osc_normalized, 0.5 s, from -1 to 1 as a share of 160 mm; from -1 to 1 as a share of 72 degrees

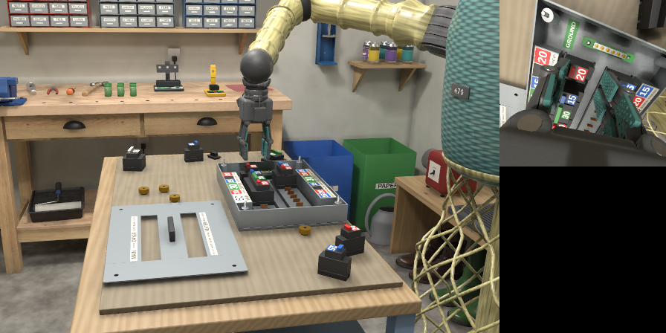R 595 -309 119, 0 0 -100, -100 7 0, 48. Base. Camera 1054 1020 528, -30 -90 -31, -95 31 2

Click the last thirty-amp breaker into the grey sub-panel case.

[-0.443, -0.532, 0.018, -0.002, 0.000, 0.214, 0.14, 0.000, 0.000, -0.001]
